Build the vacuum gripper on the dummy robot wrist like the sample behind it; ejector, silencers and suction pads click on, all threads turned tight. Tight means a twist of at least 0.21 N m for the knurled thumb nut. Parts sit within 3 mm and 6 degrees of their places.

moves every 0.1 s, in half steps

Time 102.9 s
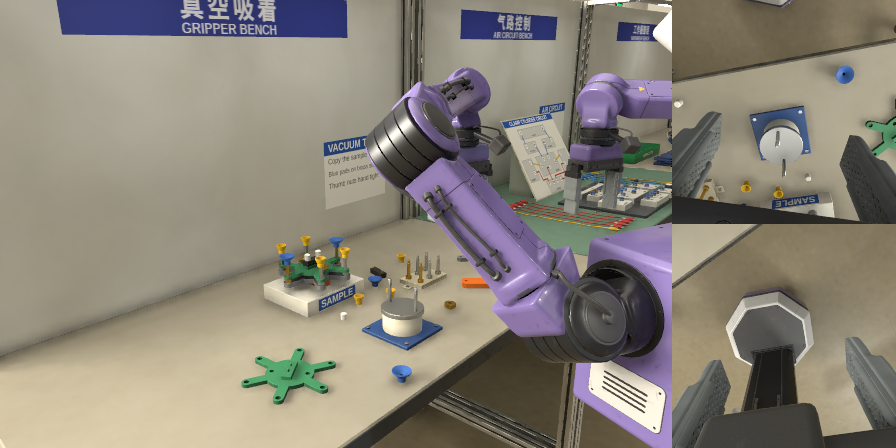C516 R629575512500600500591500542094e711529495 L557571489500600500409500458094e526525411

hold
R500496500 L500496500
R500484500e500486500 L500486500e500486500
R500468500e500468500 L500470500e500468500
R500452500e500452500 L500452500e500452500
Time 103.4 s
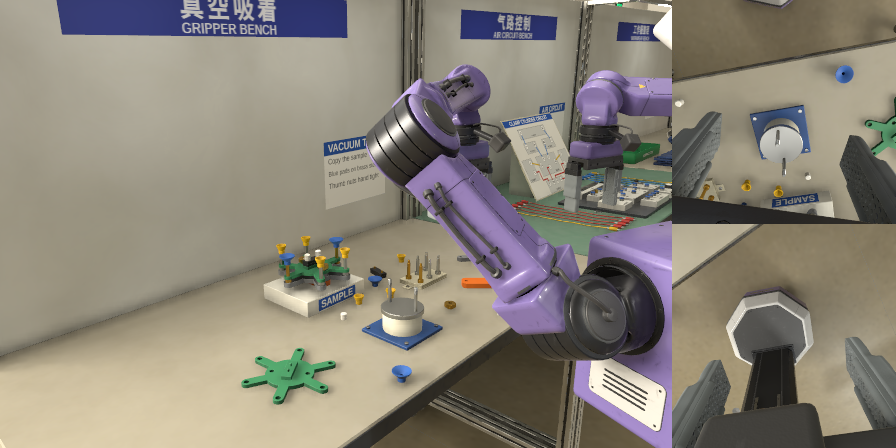C516 R629573512500600500591500542094e711527495 L557569489500600500409500458094e526523411

R500438498e498442498 L500436498e502442498
R500434498e498440498 L500432498e504440499
R500434500e498440498 L500432500e504440499
R500438500e500442500 L500440500e502442500
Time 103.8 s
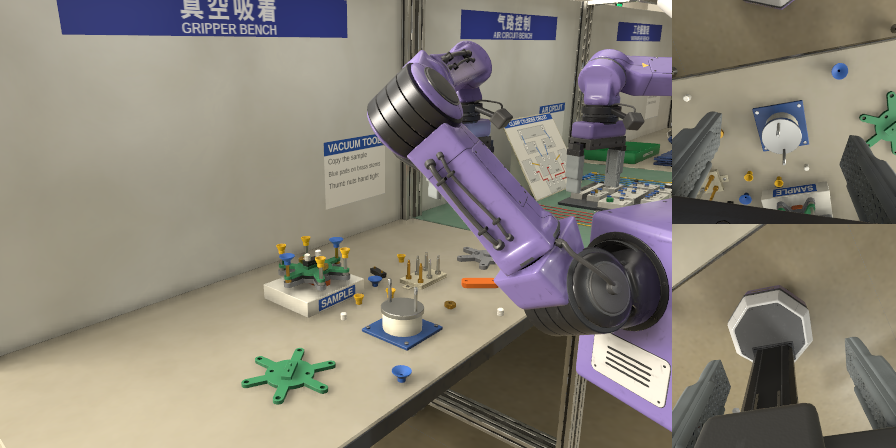C516 R629563512500600500591500542094e710518495 L557559489500600500409500458094e527514411

R500442500e500442500 L500442500e500442500
R500442500e500442500 L500444500e500442500
R500442500e500442500 L500442500e500442500
R500444500e500444500 L500444500e500444500
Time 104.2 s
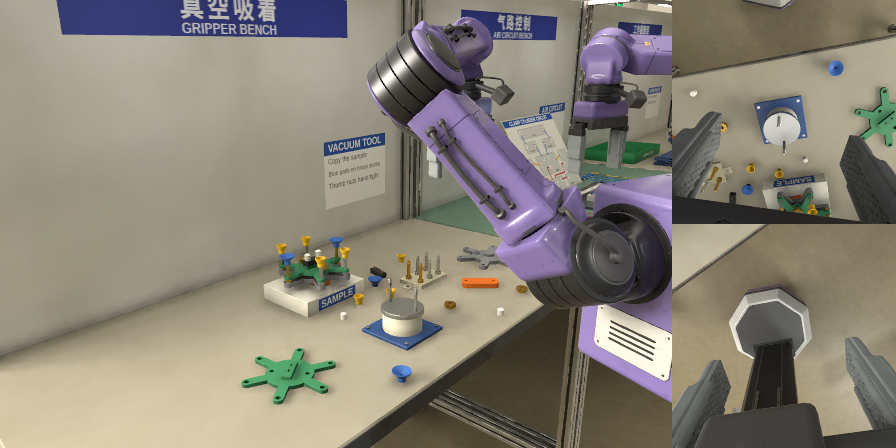C516 R629554512500600500591500542094e710509495 L557549489500600500409500458094e527505411

R500446500e500446500 L500446500e500446500
R500448500e500448500 L500448500e500448500
R500456500e502450502 L500456500e496450501
R500468500e503458505 L500468500e494460501
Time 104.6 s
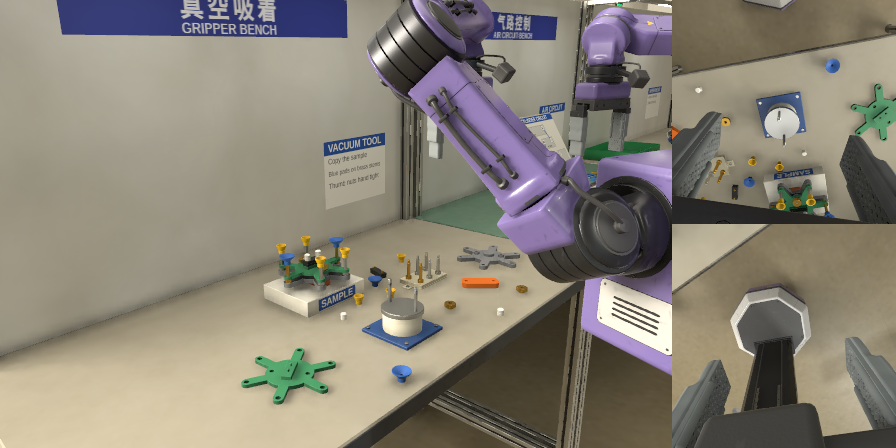C516 R629546512500600500591500542094e710500495 L557541489500600500409500458094e527496411

hold
hold
hold
hold
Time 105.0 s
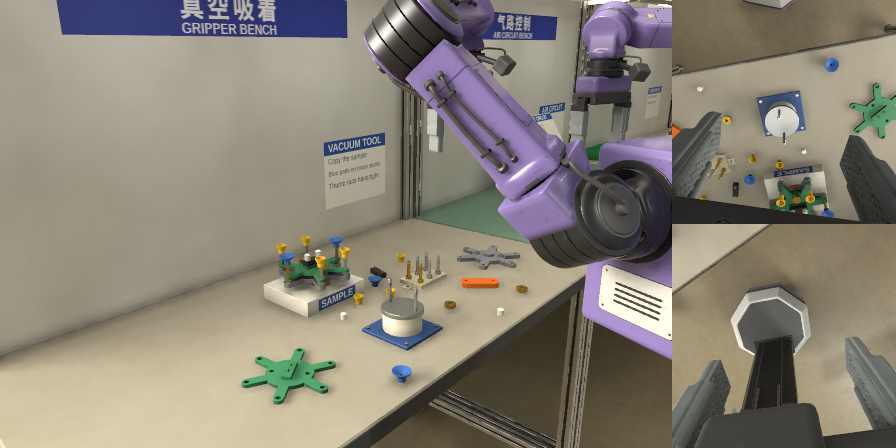C516 R629544512500600500591500542094e711497495 L557539489500600500409500458094e526493411

B501500499
B509500494
B524500484
B540499473
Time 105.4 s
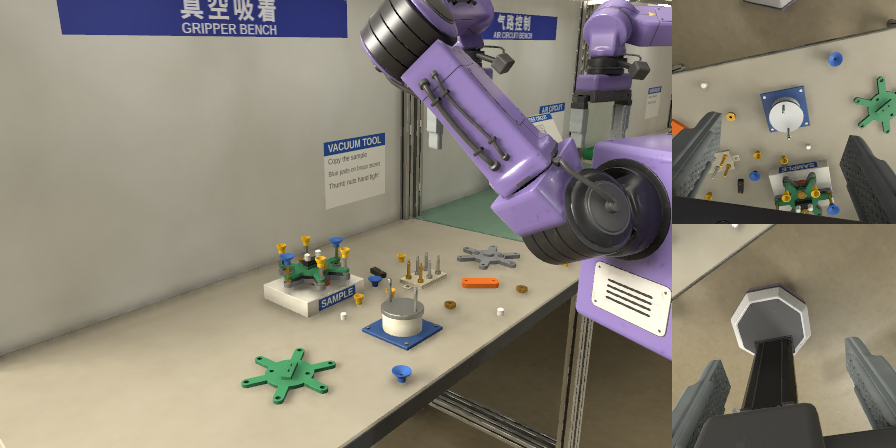C516 R630543514500600501592500540094e711497498 L558538492500600501408500460094e524493417

R497506516 B551498465
B554498464
B550499468
B539499476
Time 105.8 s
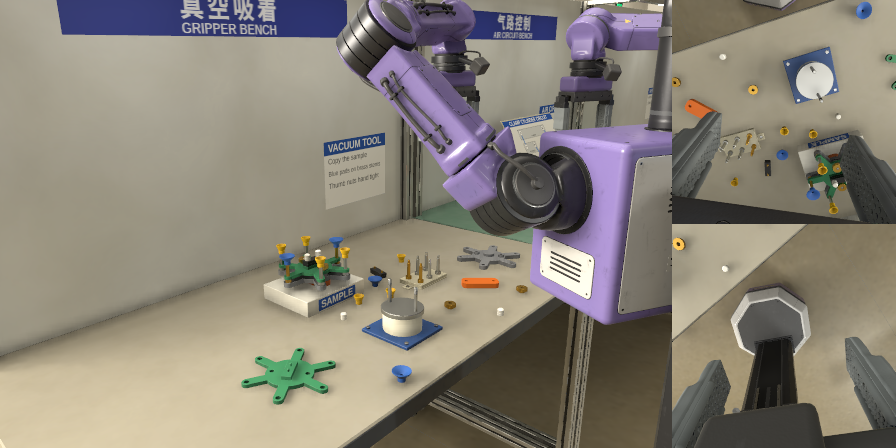C516 R632544538500600499595500531094e711497510 L558540523500600499405500469094e518493448

B523500484
B508500498
B504500513
B509500529
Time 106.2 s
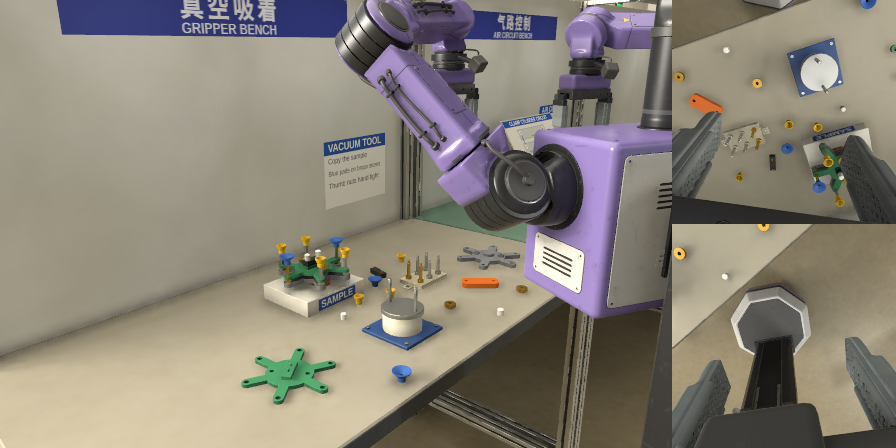C516 R631543541500600500595500530094e711497515 L557538527500600500405500470094e517493455

R493500503 B516500543
L491506512 B521501556
B524501565
L494502501 B527502572
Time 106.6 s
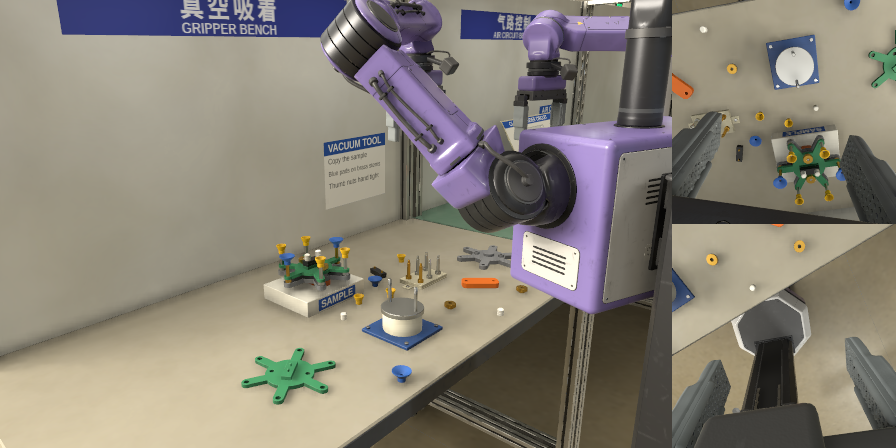C516 R613544550500600500590500543094e695497534 L542539525500600500410500457094e512493446

L498498491 B529502576
B529502578
B528502576
B527502572
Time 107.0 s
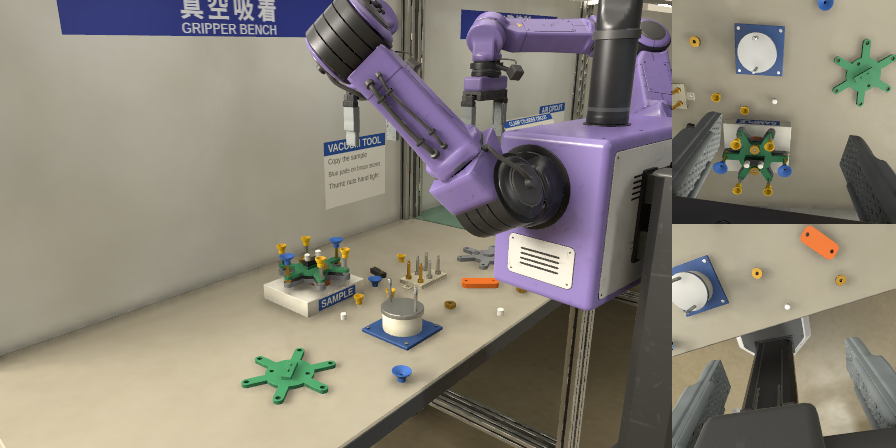C516 R584544554500600500578500562094e667497557 L520539514500600500422500438094e508493432

B524502564
B520501552
B515501540
L507496497 B510501526
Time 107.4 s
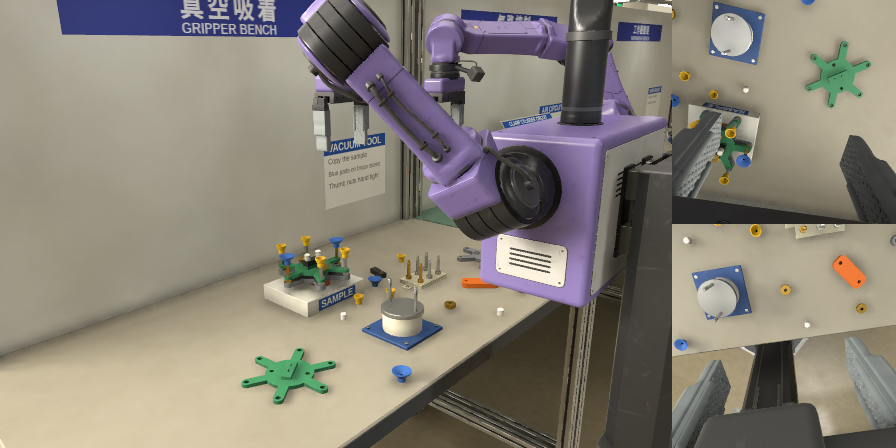C516 R561544554500600500568500574094e644497570 L505539505500600500432500426094e507493421

B505500513
R506500501 L505498503
hold
R504500501
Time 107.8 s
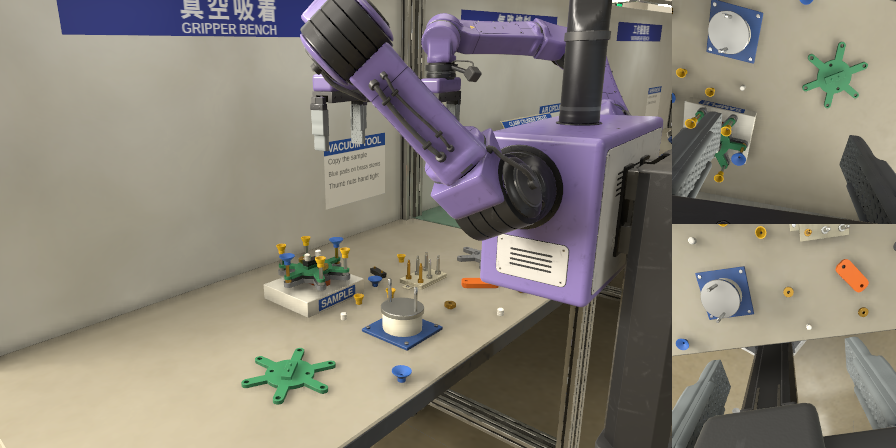C516 R559544554500600500566500575094e641497572 L504539503500600500434500425094e507493420

hold
hold
hold
hold
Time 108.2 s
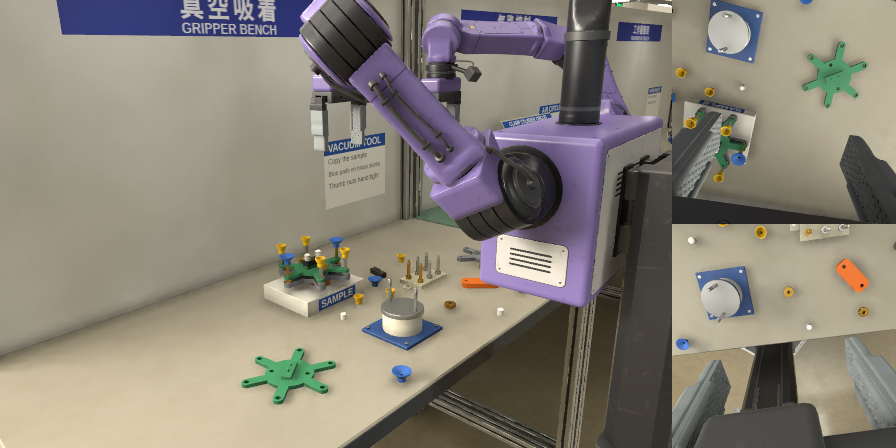C516 R559544554500600500566500575094e641497572 L503539503500600500434500425094e507493420

hold
L491520492500504500500
L479546481500508500500
L464580468500516500500
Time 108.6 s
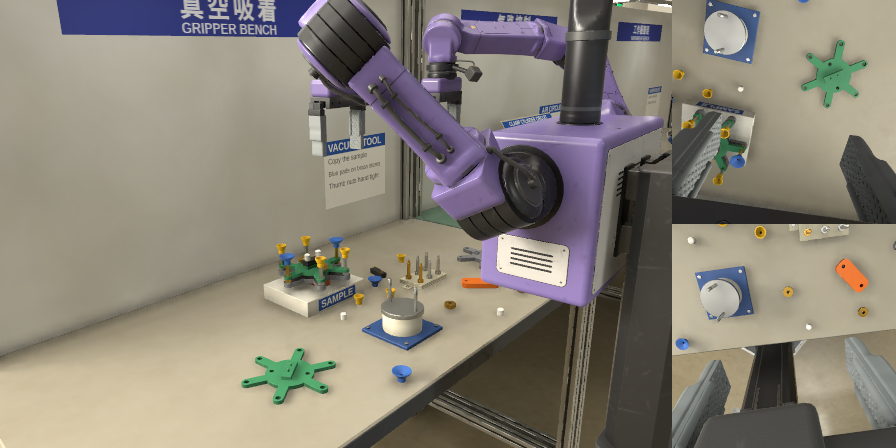C516 R560544554500600500566500575094e641497572 L502543502500600500432500426094e506494419

L452602457500520500500e452562455
L445618450500524500500e449574451
L443626447500524500500e451582449
L443630447500524500500e458584448
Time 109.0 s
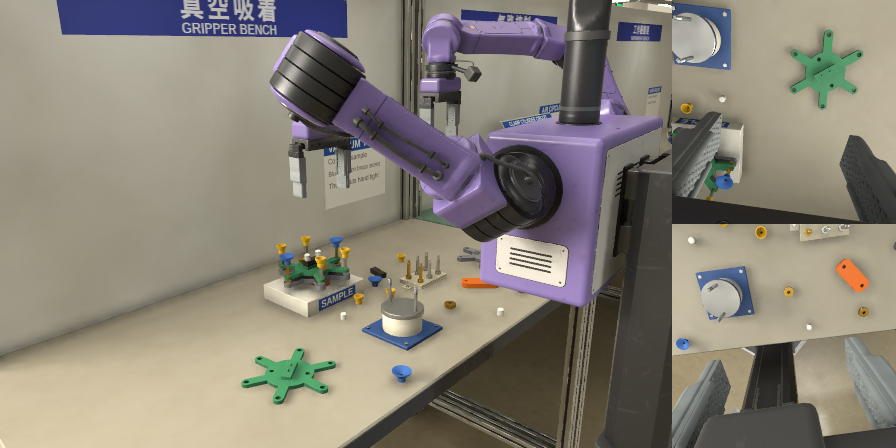C516 R559544554500600500566500575094e641497572 L493561494500600500424500436094e498505411

L443630447500524500500e463586450
L441630447500526500500
L441628447500526502500
L443626449500524502500
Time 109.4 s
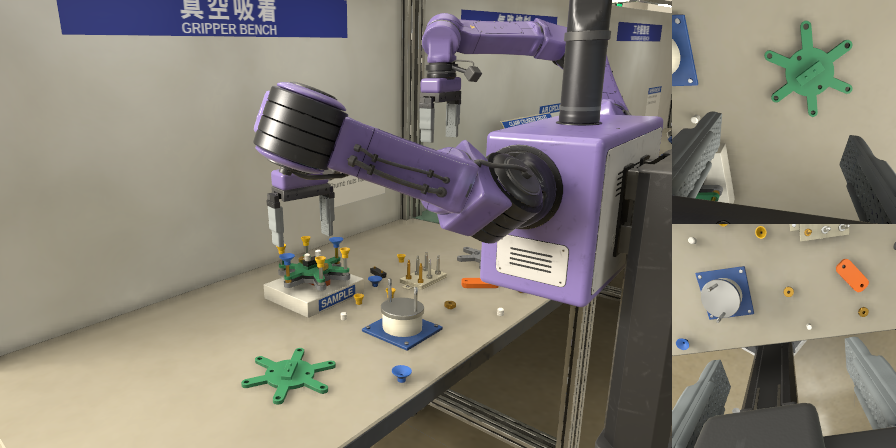C516 R559544554500600500566500575094e641497572 L485579487500600500416500445094e493518404

L447622450500524502500
L456602458500520500500
L464580466500516500500e495550476
L478548479e497532485
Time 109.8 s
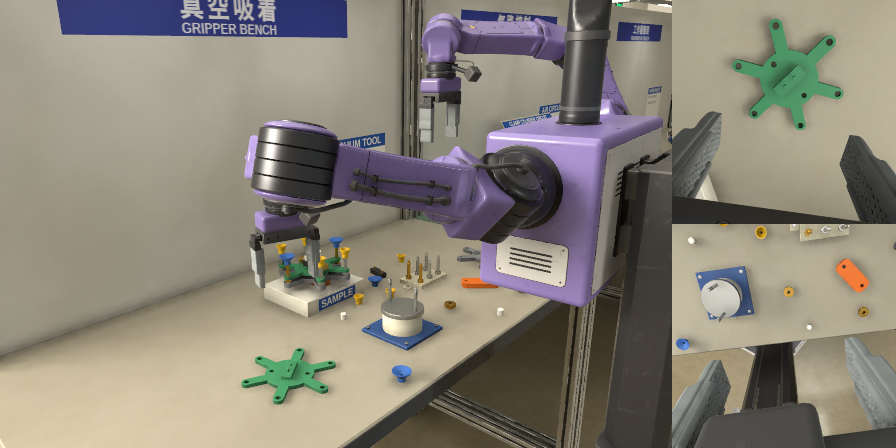C516 R559544554500600500566500575094e641497572 L477597480500600500410500456094e491528398

hold
L496508497
hold
hold
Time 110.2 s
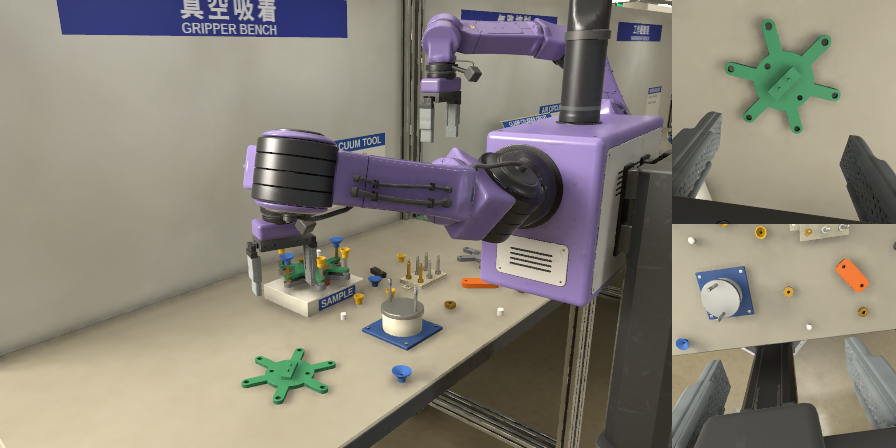C516 R559544554500600500566500575094e641497572 L476600479500600500410500457094e491530397

hold
hold
R495500505502502502500
R489502514507504507500
R480504527510506512500
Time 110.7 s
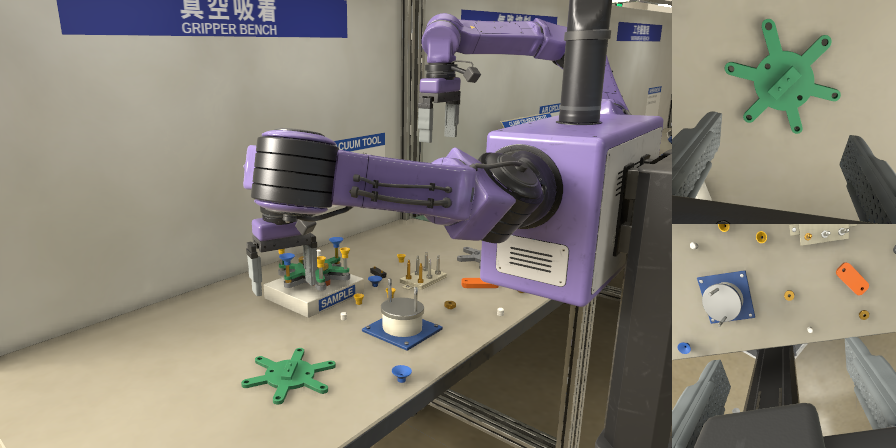C516 R558544555498600502567500574094e641497572 L476600479500600500410500457094e491530398

R469504541514510519500
R458504553519512526500
R448500565523514535500
R440494575528516543500
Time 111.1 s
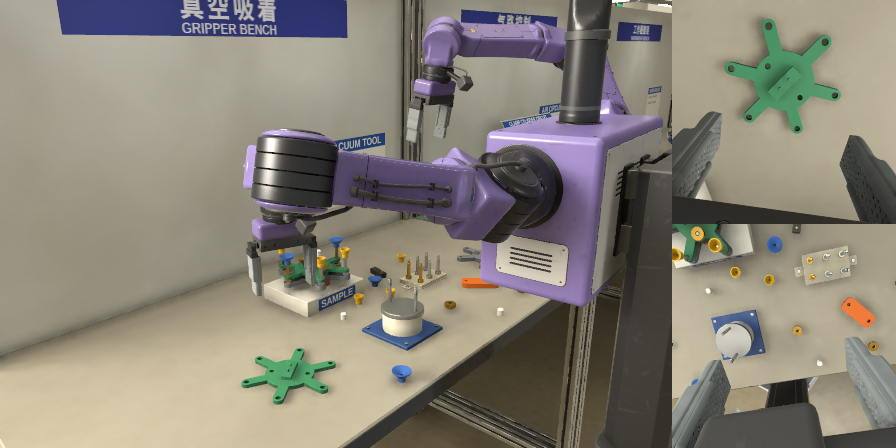C516 R552544563484598513571503570094e642498573 L476600479500600500410500457094e491530398

R432486584530518551500
R425474589531518557500e521516508
R418462589531516566500e523518509
R415448587530512572500e525520509
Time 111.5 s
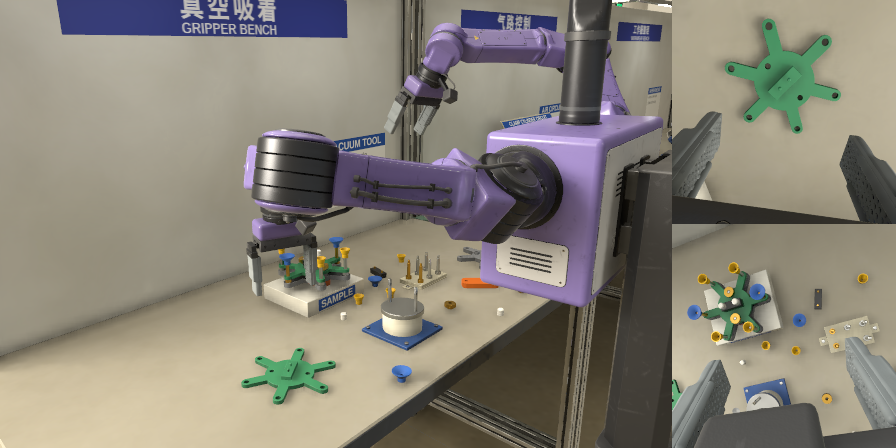C516 R539541577457585531575515564094e645501575 L476600479500600500410500457094e491530397

R412432578529506577500e526524513
R415420564526500581500e527526516
R421410547523492584500e529528516
R430402524519482586500e532530515
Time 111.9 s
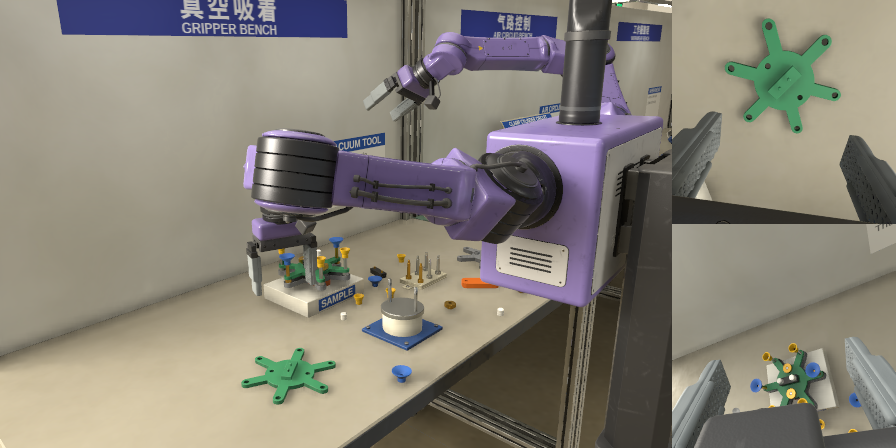C516 R526528588427554541564536567094e649505577 L476600479500600500410500457094e491530397

R441400498516470583500e534534515
R454402474512460580500e536538514
R472412449510448571500e536540514
R490432429508438561500e538544514
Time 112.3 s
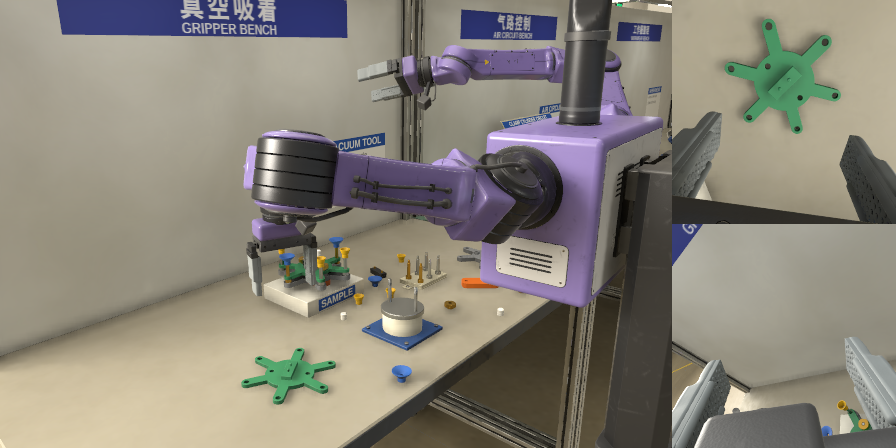C516 R519513584404516525529552580094e654510579 L476600479500600500410500457094e491530397

R509456406506430548500e538544512
R527488389506422532500
R544522378507418514500e537546510
R560558376509418496500e537550510
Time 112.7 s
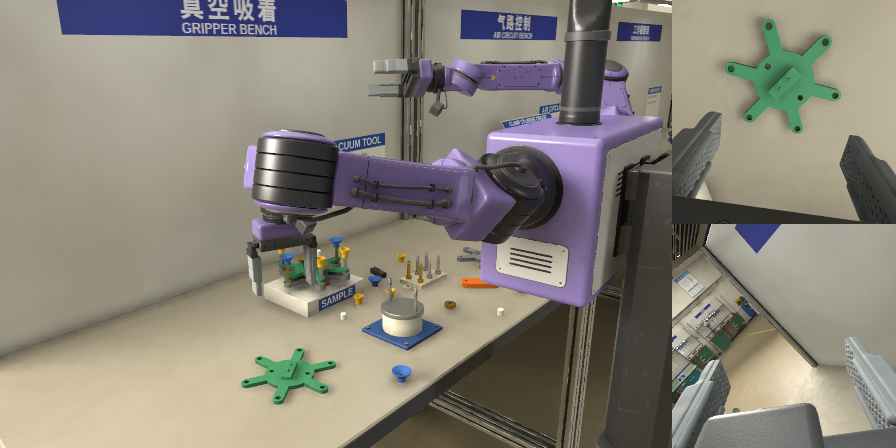C516 R522511567401498484486551585094e660516581 L476600479500600500410500457094e491530397

R577594383512420480500e536546505
R591626396516424462500e536548505
R603650415521432449500e532546503
R613668438525442438500e531544500
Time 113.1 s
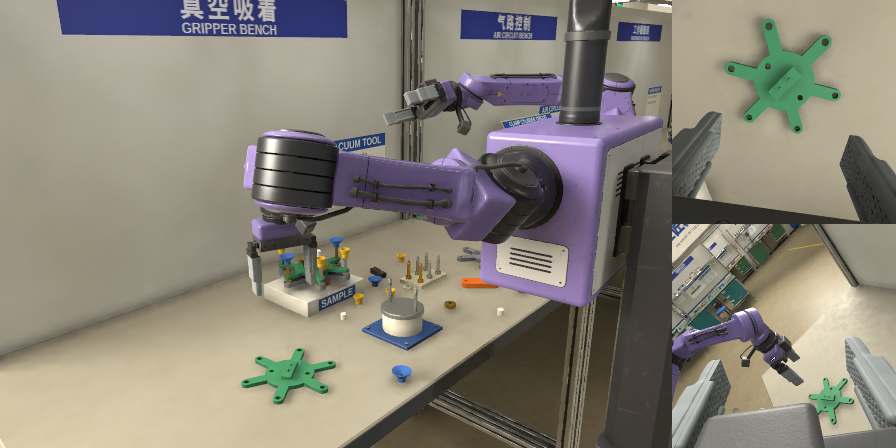C516 R536530551417518448462549578094e665524582 L476600479500600500410500457094e491530397

R619682465531452429500e531538498
R624686493534464423500e527538497
R627682520539474422500e525538497
R626672542543486421500e523538497
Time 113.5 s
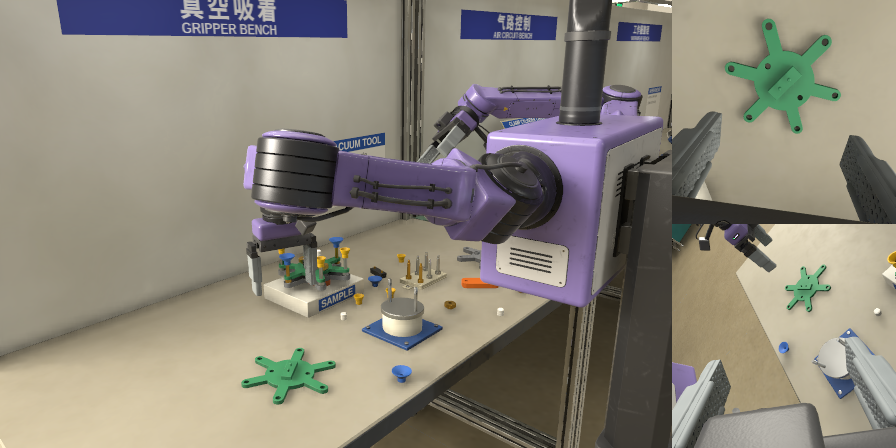C516 R553555549439552440464550579094e670531582 L476600479500600500410500457094e491530397

R624658562546494424500
R619640578549502429500
R613620587550508435500
R604600591551512441500
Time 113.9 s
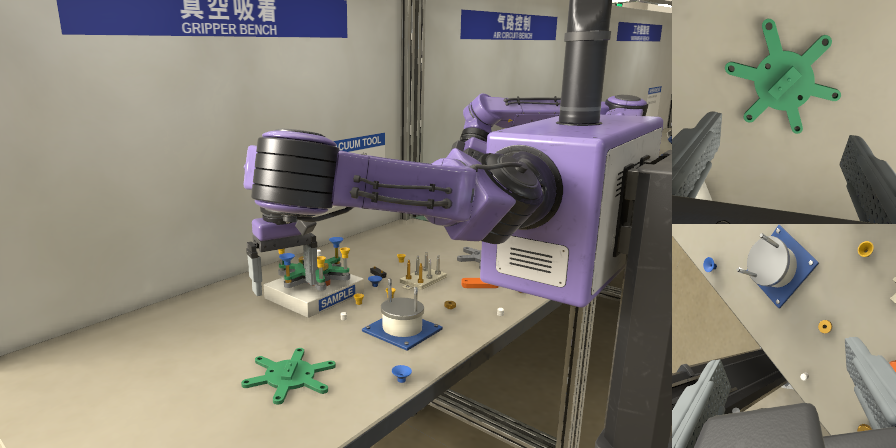C516 R574581561469586459483537591094e674537581 L476600479500600500410500457094e491530397

R596580591550516447500
R584564587546516454500
R573548580543516462500
R561536570537516469500
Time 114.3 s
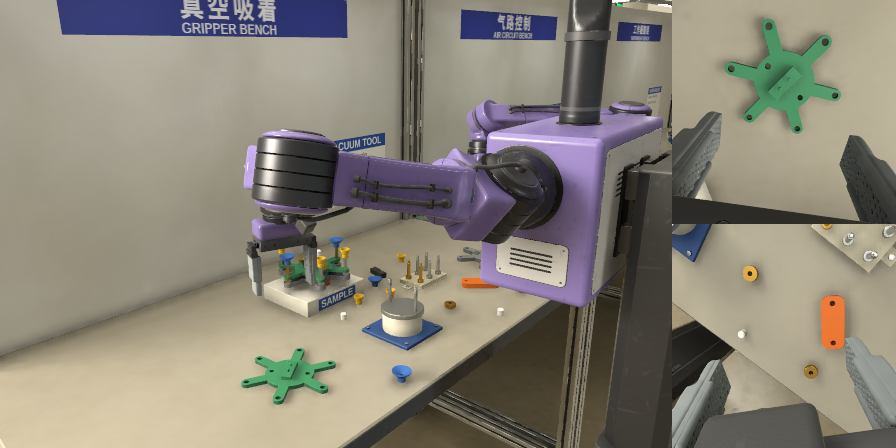C516 R587591575489598484498516599094e677540579 L476600479500600500410500457094e491530397

R551524560533514476500
R539516547526512481500
R528510534519508486500
R518506522
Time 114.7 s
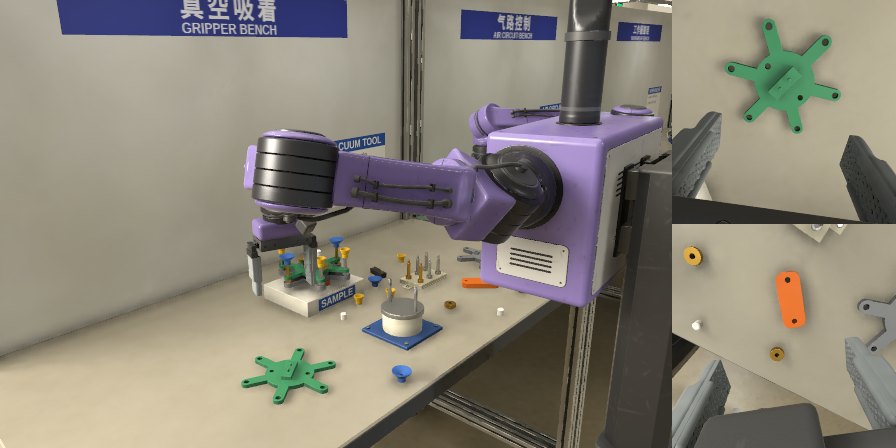C516 R593593582498600497505503600094e678542579 L476600479500600500410500457094e491530397

R508502510507502495500
hold
hold
R500500500
hold
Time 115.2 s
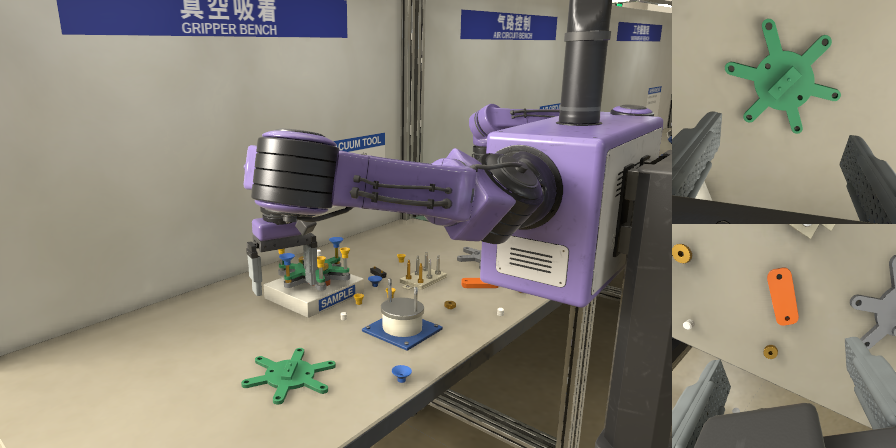C516 R594594583500600500506500600094e678542579 L476600479500600500410500457094e491530397

R500502500500500500462
R500520500
R500544500
R500580498
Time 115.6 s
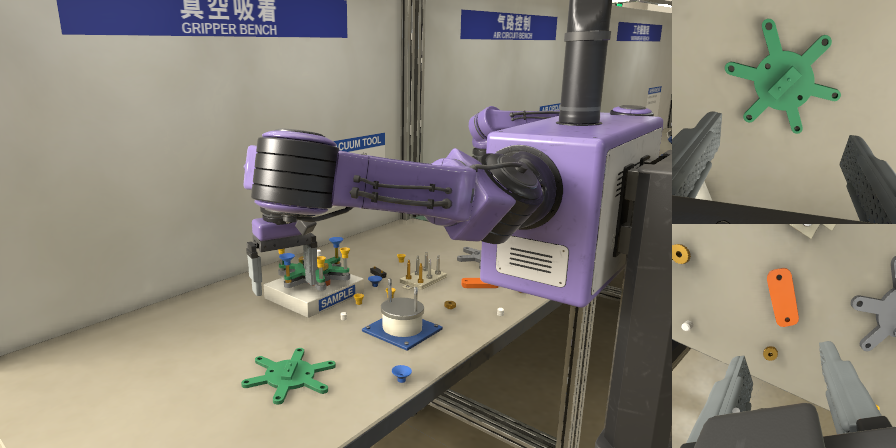C516 R594596583500600500506500600056e678542579 L476600479500600500410500457094e491530397

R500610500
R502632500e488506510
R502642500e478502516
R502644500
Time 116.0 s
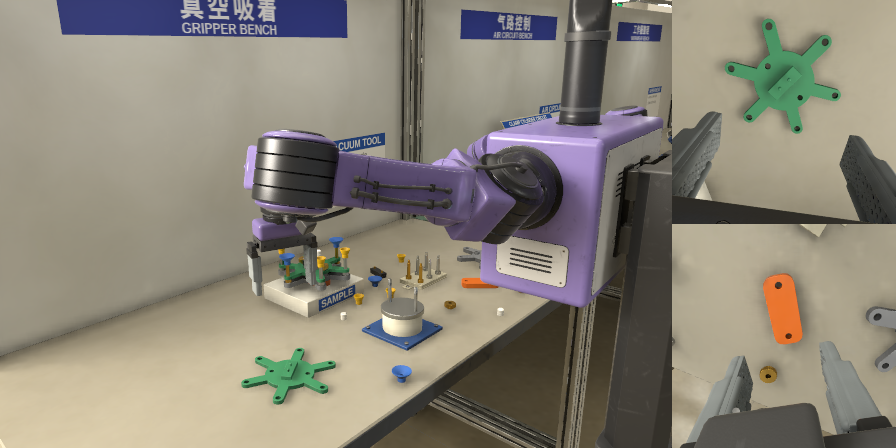C516 R594615583501600500506500600056e676543580 L476600479500600500410500457094e491530397

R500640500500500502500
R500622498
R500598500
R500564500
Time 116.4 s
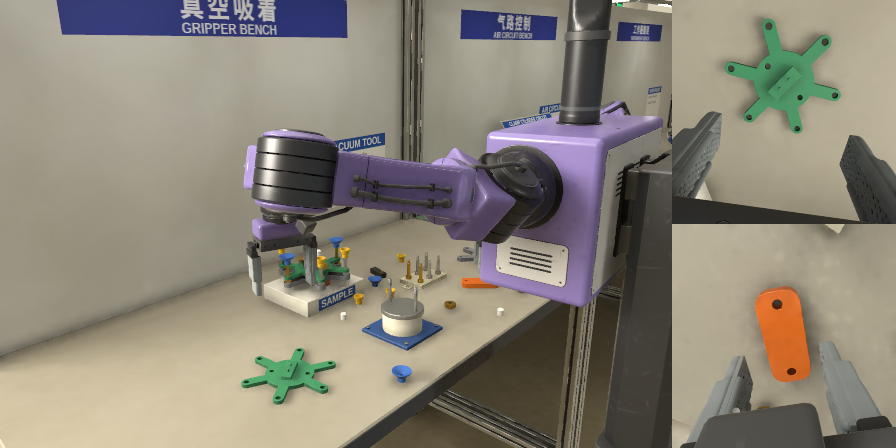C516 R594635583501600500506500600056e668541584 L476600479500600500410500457094e491530397

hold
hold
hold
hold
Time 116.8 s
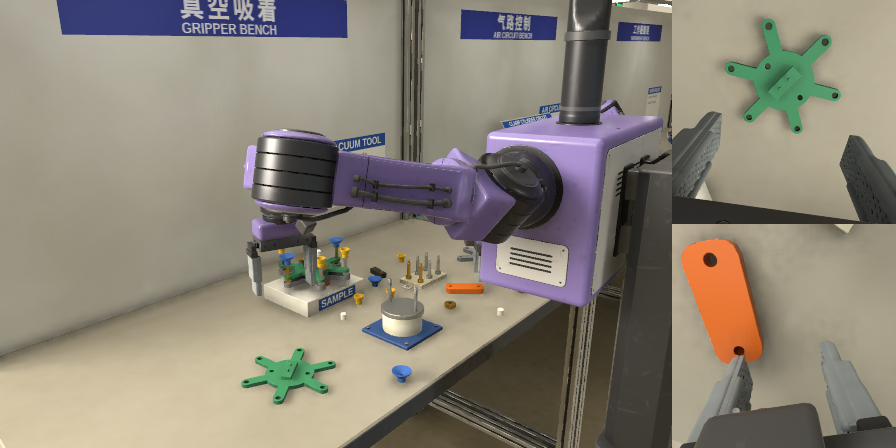C516 R594640583500600500506500600056e666541585 L476600479500600500410500457094e491530397

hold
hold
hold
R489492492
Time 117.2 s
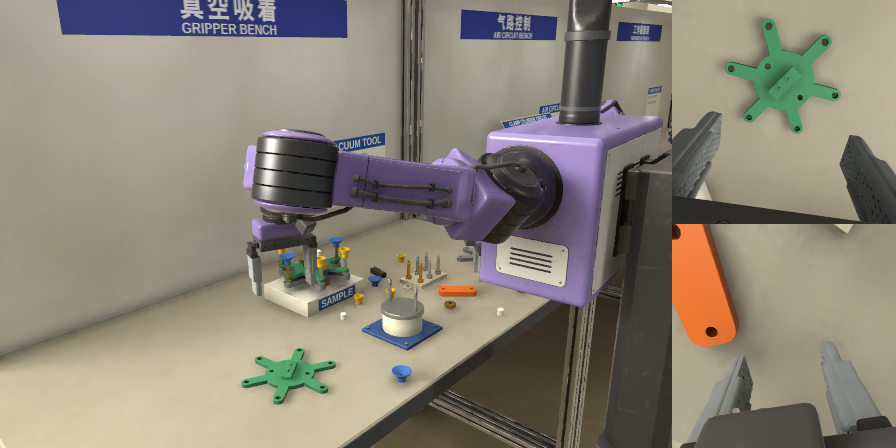C516 R594640583500600500506500600056e666541585 L476600479500600500410500457094e491530397

R475484483
R452480468
R434480456
R421488447
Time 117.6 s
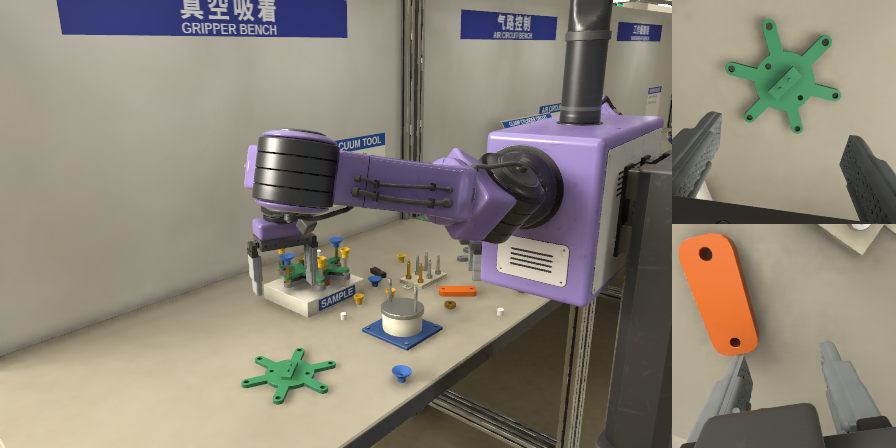C516 R588637579500600500506500600056e659537588 L476600479500600500410500457094e491530398

R421496445e394474519
R438512456e412490512
R459522469e437504507
R481522484
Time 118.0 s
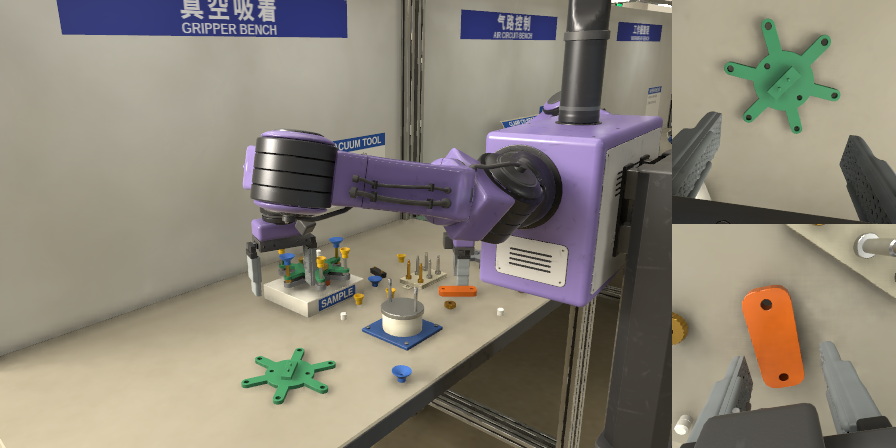C516 R577638572500600500506500600056e643534590 L476600479500600500410500457094e491530398

hold
hold
hold
hold
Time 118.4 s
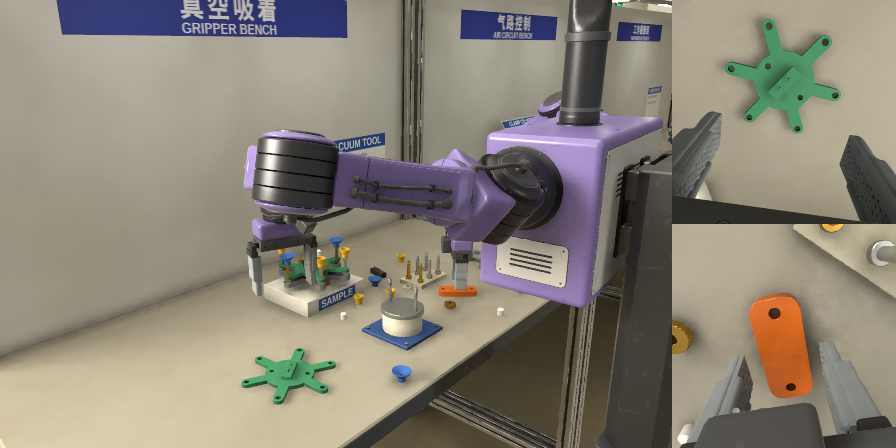C516 R577640571500600500506500600056e641534590 L476600479500600500410500457094e491530397

R498516500
R496530499500498500500
R496538501
R498532502
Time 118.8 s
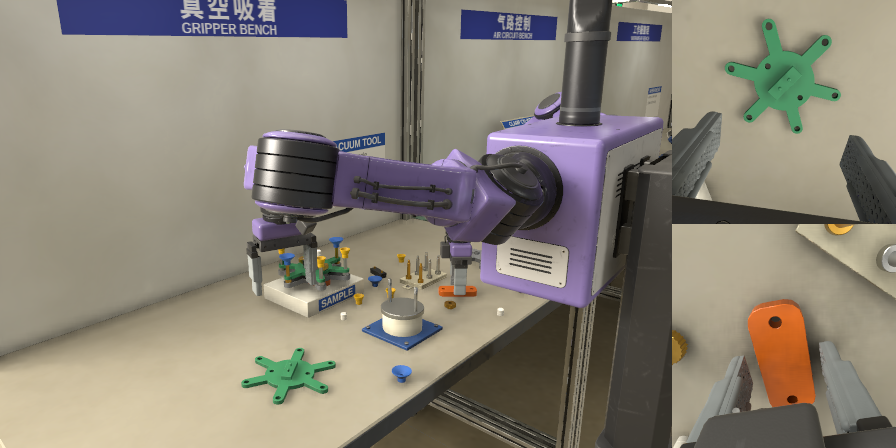C516 R576643571500600500506500600056e639536591 L476600479500600500410500457094e491530397

R500520500
hold
hold
R500502500500500500460
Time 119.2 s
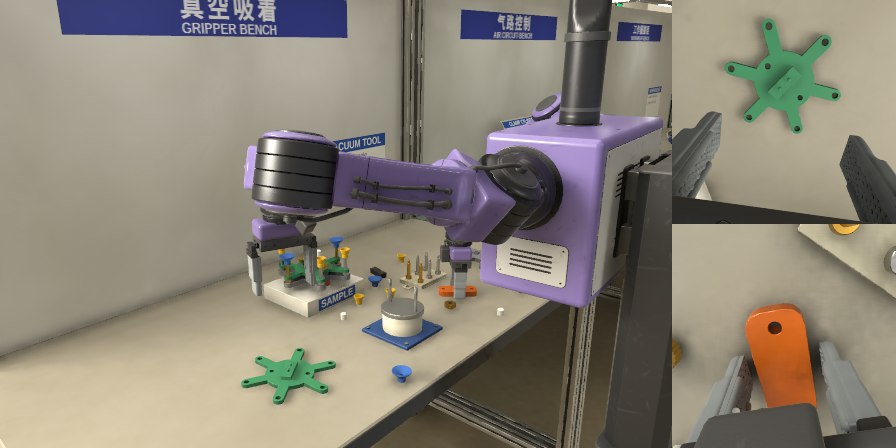C516 R576646571500600500505500600056e638537591 L476600479500600500410500457094e491530397

R500500500500500500460
R500500500500500500460
R500500500500500500490
R500500500500500500490
R500500500500500500490
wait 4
R498478500
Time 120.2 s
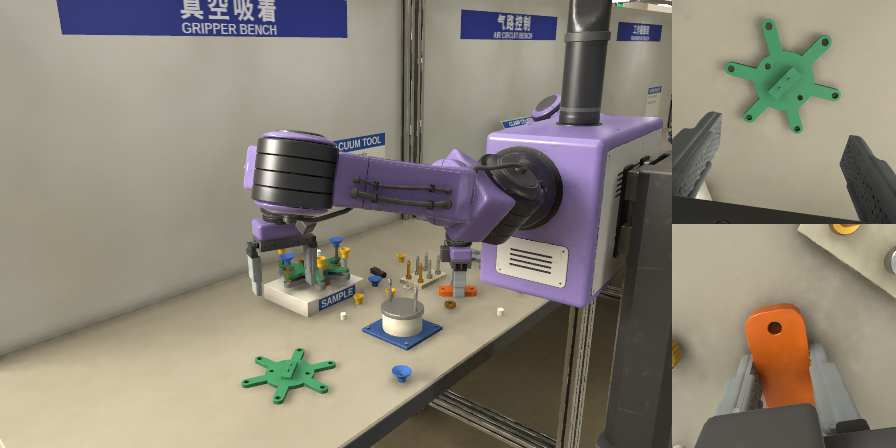C516 R576646571500600500505500600039e638537591 L476600479500600500410500457094e491530397

R495454495500502500500
R477430473500510500500e501468496
R458420448500522500500e471460492
R438420424500532500500e435454487
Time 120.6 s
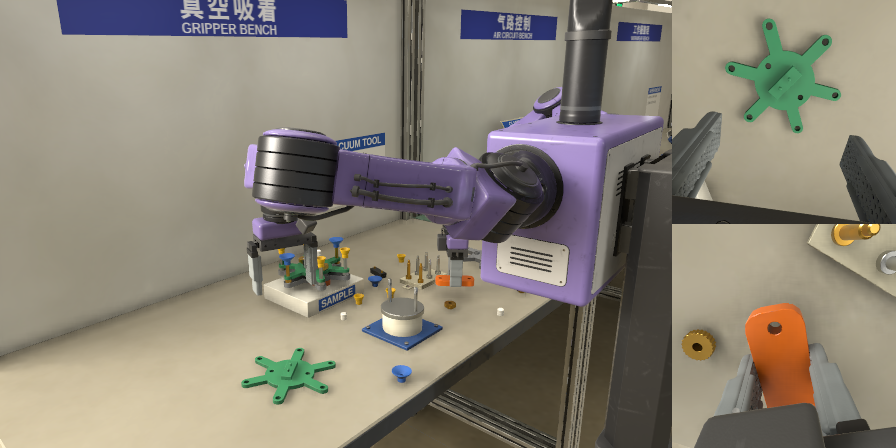C516 R573637568500600500510500600039e638533590 L476600479500600500410500457094e491530398

R426426411500538500500e412446480
R420430404500540498500e399446473
R418432401500542500500e401448467
R418432401498542500500
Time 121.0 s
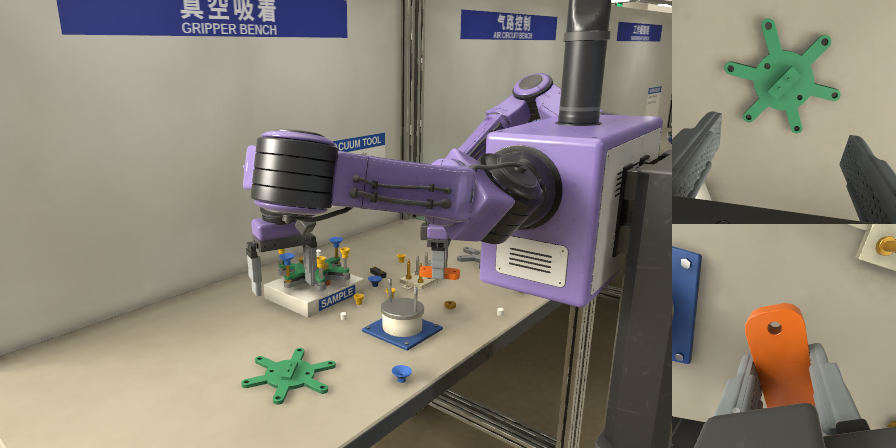C516 R560624552500600501534499594039e623524586 L476600479500600500410500457094e491530398

R420432402498542502500
R419436399498542502500e404452441
R417442397500542502500e407456436
R415454397500542500500e404468429
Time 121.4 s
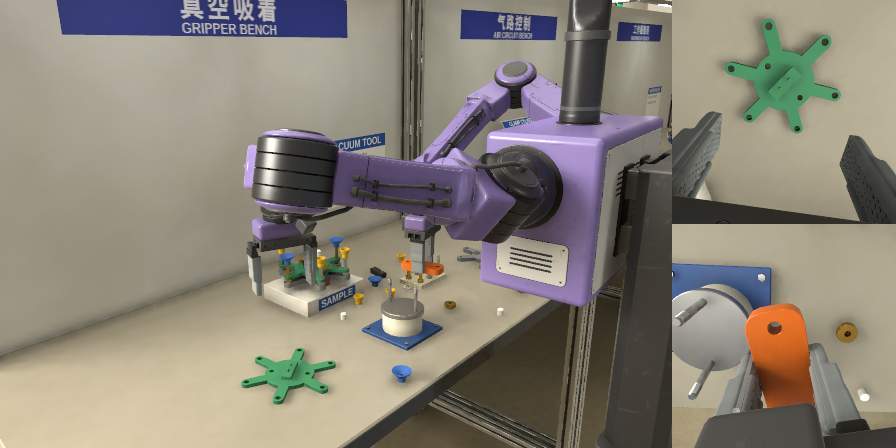C516 R548615538500600500552500585039e607516578 L476600479500600500410500457094e491530398

R418470401500540500500e407480428
R433494421500532500500
R453512441500524502500
R474518468500516502500
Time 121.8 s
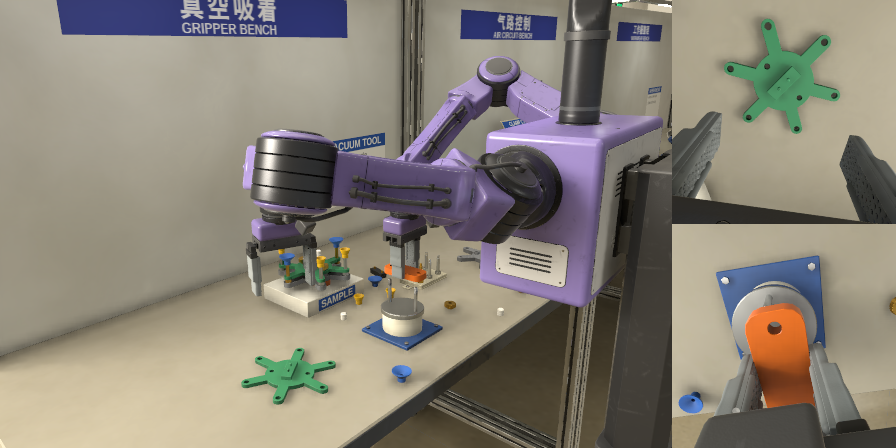C516 R536613523501600500568499573039e594514567 L476600478500600500410500457094e491530398

hold
hold
hold
R500500500
hold
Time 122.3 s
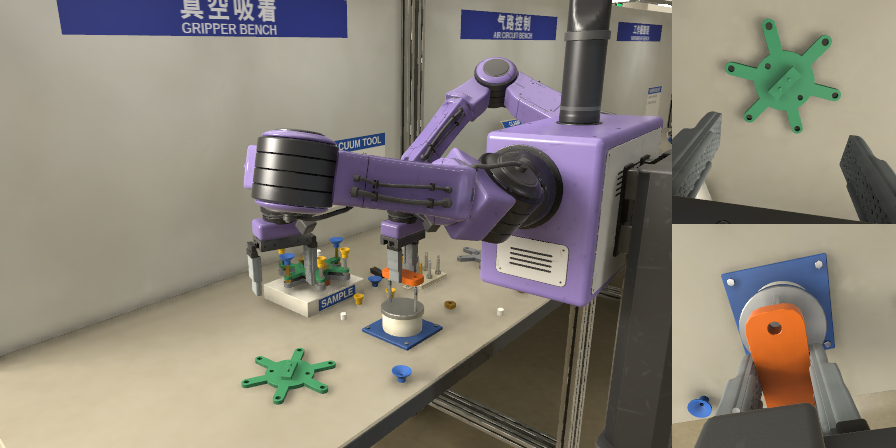C516 R536614522500600500570500571039e592514565 L476600479500600500410500457094e491530398

R500504500
R500510500
R500516500
R500518500
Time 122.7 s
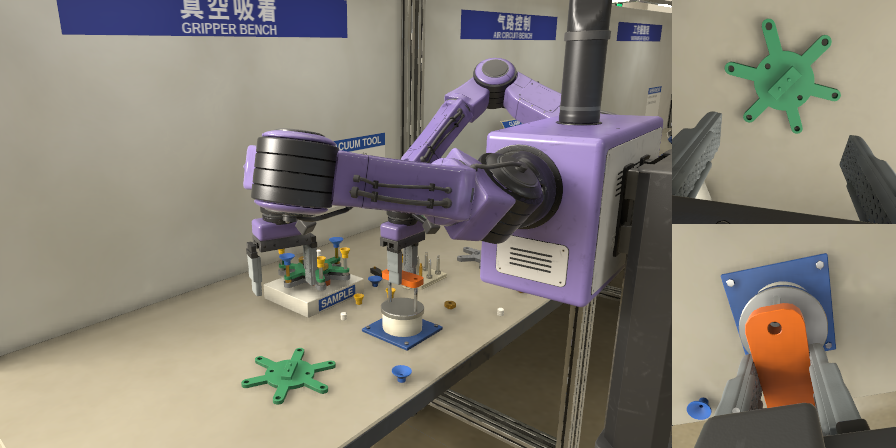C516 R535616522500600500570500571039e591515565 L476600479500600500410500457094e491530397

R500518500
R500518500
R500516500
hold
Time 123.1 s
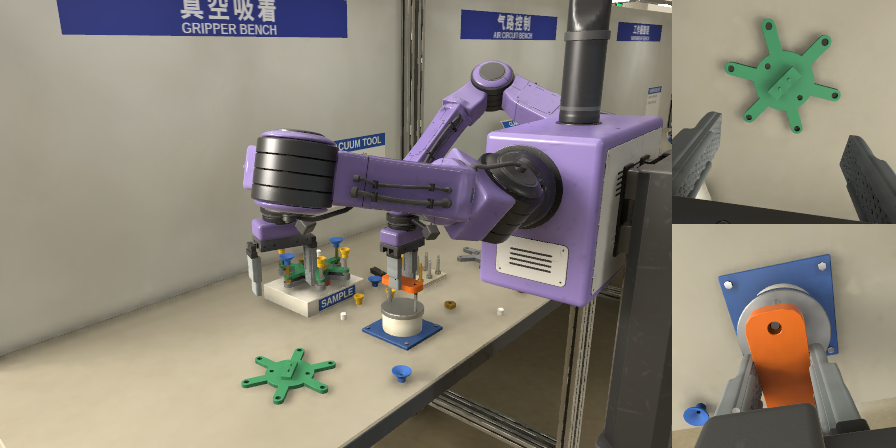C516 R535619522500600500570500571039e590516565 L476600479500600500410500457094e491530397

hold
hold
hold
R502518498
R500536498e489526504
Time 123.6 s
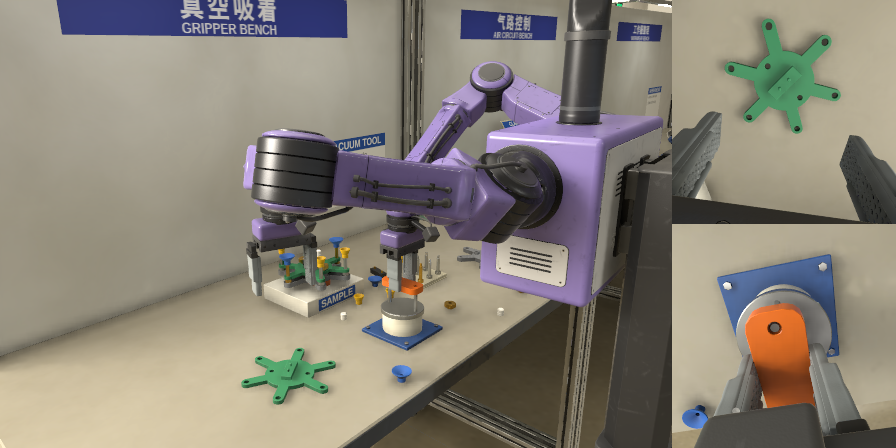C516 R535620522500600500570500571039e589517565 L476600479500600500410500457094e491530397

R500552498e483536503
R500556500e482536500
R500548500
R500534500
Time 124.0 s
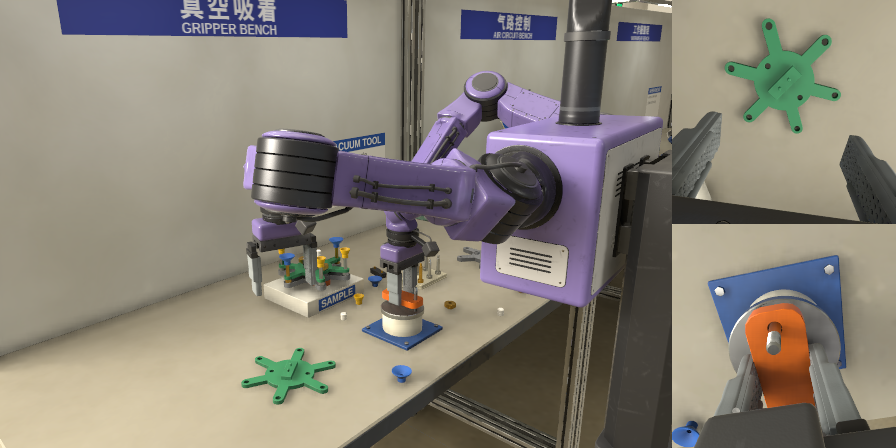C516 R535628522500600500570500571039e586522565 L476600479500600500410500457094e491530397

R502520498
hold
hold
hold
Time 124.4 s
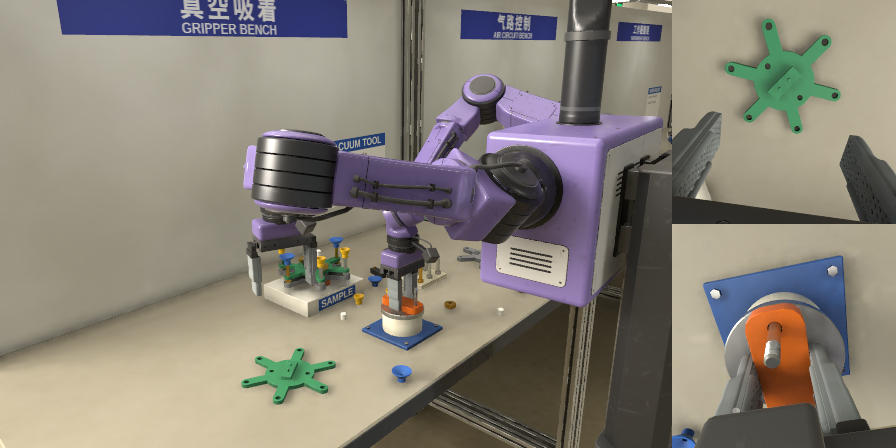C516 R535631522500600500570500571039e586523564 L476600479500600500410500457094e491530397

R500502500500500500510
hold
hold
hold
R500486500
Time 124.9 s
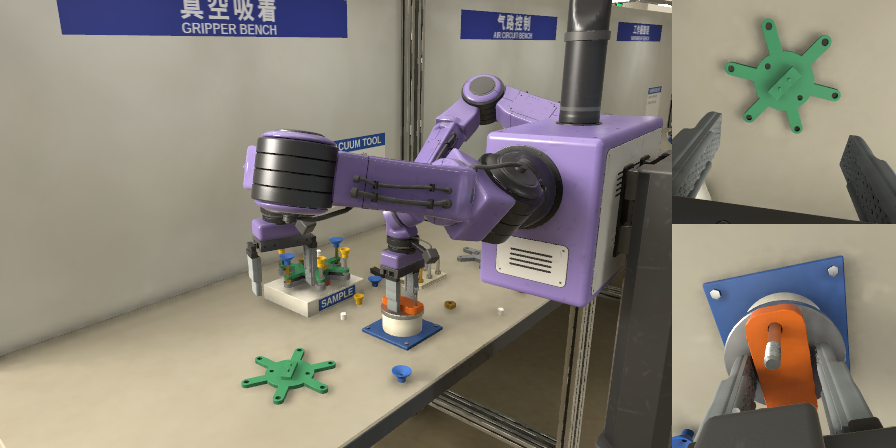C516 R535631522500600500570500571049e585523564 L476600479500600500410500457094e491530397

R500462500
R503430505e529462510
R509398514500498500500e549446518
R527400536500496500497e568448535
